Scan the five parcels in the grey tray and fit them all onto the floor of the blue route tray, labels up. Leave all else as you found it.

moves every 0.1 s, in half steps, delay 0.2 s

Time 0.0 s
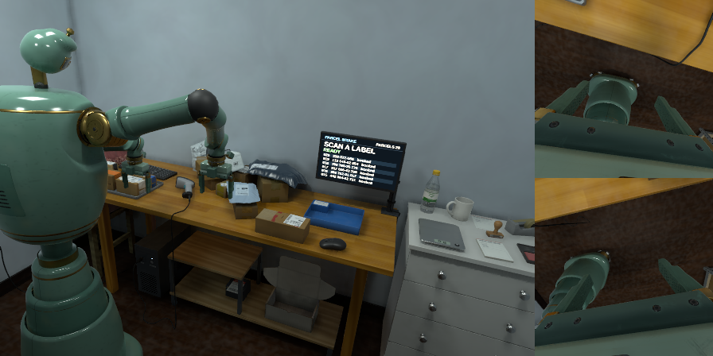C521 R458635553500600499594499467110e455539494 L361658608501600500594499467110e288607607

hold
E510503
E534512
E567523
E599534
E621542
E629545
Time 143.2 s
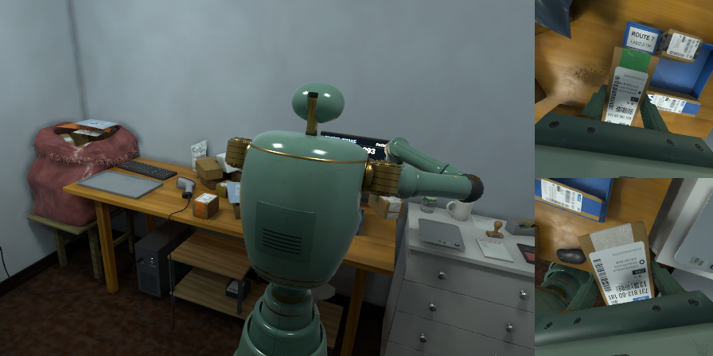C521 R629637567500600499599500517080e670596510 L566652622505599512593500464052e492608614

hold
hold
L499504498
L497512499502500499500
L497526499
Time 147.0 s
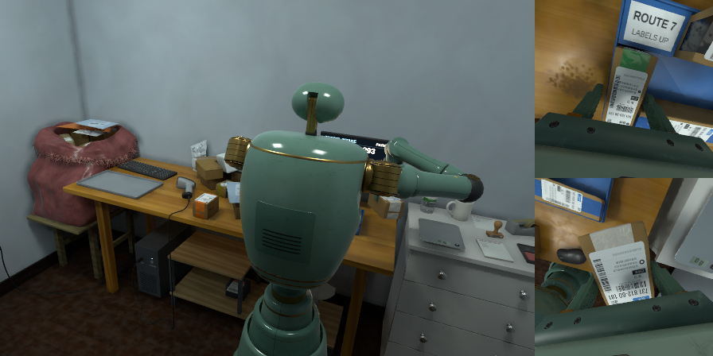C521 R629637567500600499599500517080e670596510 L567676623500600501593500464067e495621608

L461414495
R497498508500504500500 L434430494
R491502523500510500500 L410450492
R485508549500520500500 L399464492e403480508
R480512578502532499500 L396468491498500501500
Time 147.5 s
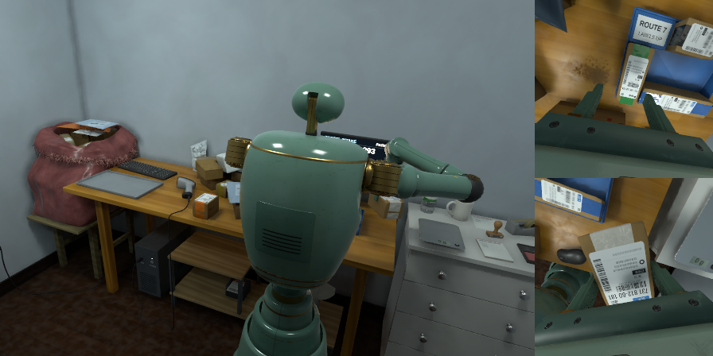C521 R629637568500600499599500516080e670596510 L560656622500600501593500464067e487609614

R476518596502542499500 L398468490
R473522604502546499500 L397466488
R472526602502544499500 L395466489
R473532600504536498500 L395466489e403476469
R478532584504526498500 L398468490
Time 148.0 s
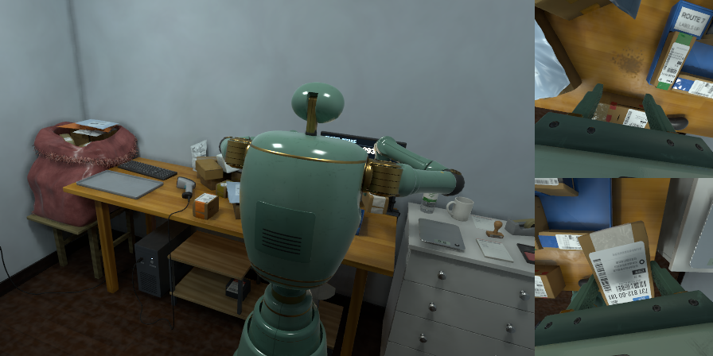C521 R623643591500600499598500481080e661599534 L530646619501600501593500464067e455601612

R485526557503518501500e465524541 L401468491
R492514531503510501500 L417472491
R497504511 L442480492
L466488495
L485496497
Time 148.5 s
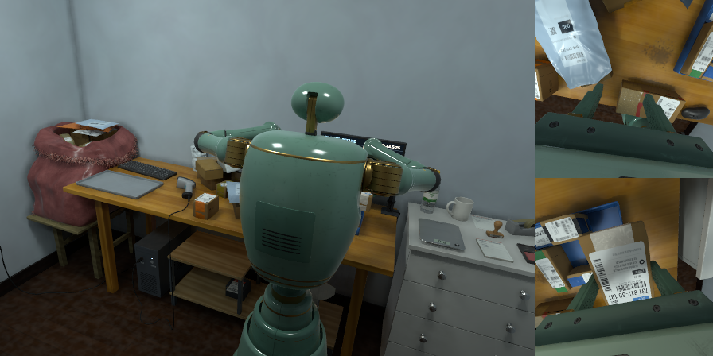C521 R618650607500600499593500464080e653604544 L506638617501600501593500464067e435595602

hold
hold
hold
R498504513
R494512528
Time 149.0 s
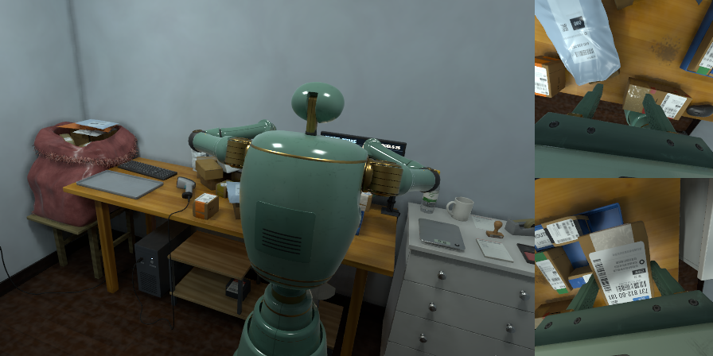C521 R618650607500600500593500464080e653604544 L503637616500600501593500464067e433595601

R490518541
R486520548
R488518542
R491518534 L499498498
R495526521
